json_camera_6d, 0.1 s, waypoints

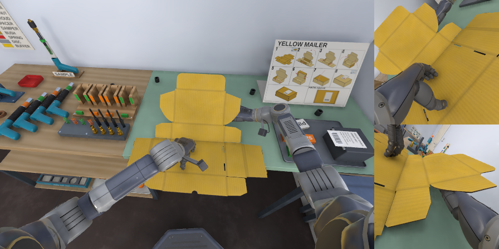R 197 -4 822, -33 44 84, -82 -57 -3, 28, tips 55 104 75, 26 141 101, 4 153 102, -17 145 97, -39 121 88. L 1 136 688, 2 63 78, -38 72 -57, 70, tips 15 -4 124, 21 -89 125, 4 -90 124, -12 -93 122, -27 -93 108. Base. Camera 1399, 0 -62 -78
{"right": {"position": [0.197, -0.004, 0.822], "rotation": [-0.463, 0.696, -0.549, -0.822, -0.569, -0.028], "gripper": 0.028, "thumb": [0.055, 0.104, 0.075], "index": [0.026, 0.141, 0.101], "middle": [0.004, 0.153, 0.102], "ring": [-0.017, 0.145, 0.097], "little": [-0.039, 0.121, 0.088]}, "left": {"position": [0.001, 0.136, 0.688], "rotation": [0.924, 0.287, -0.254, -0.382, 0.725, -0.573], "gripper": 0.070, "thumb": [0.015, -0.004, 0.124], "index": [0.021, -0.089, 0.125], "middle": [0.004, -0.090, 0.124], "ring": [-0.012, -0.093, 0.122], "little": [-0.027, -0.093, 0.108]}, "base": [0.000, 0.000, 0.000]}

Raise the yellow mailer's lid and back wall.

{"right": {"position": [0.183, 0.008, 0.763], "rotation": [-0.267, 0.753, -0.601, -0.903, -0.413, -0.116], "gripper": 0.028, "thumb": [0.055, 0.104, 0.074], "index": [0.026, 0.143, 0.097], "middle": [0.004, 0.152, 0.103], "ring": [-0.017, 0.145, 0.097], "little": [-0.039, 0.122, 0.085]}, "left": {"position": [0.000, 0.146, 0.696], "rotation": [0.924, 0.280, -0.259, -0.381, 0.681, -0.625], "gripper": 0.076, "thumb": [0.015, -0.003, 0.124], "index": [0.021, -0.093, 0.126], "middle": [0.005, -0.093, 0.126], "ring": [-0.012, -0.092, 0.122], "little": [-0.027, -0.094, 0.108]}, "base": [0.000, 0.000, 0.000]}
